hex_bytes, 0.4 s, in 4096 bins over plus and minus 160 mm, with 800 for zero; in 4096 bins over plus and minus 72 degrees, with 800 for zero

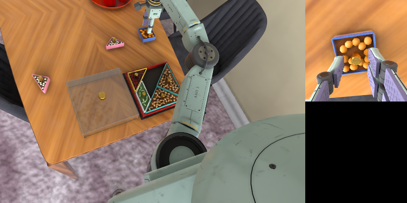R 120 731 713, 0 100 0, -25 0 97, 35. Base. Camera 1544, 18 91 38, 98 -19 0

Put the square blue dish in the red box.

8068018E7805802800FF5800800800
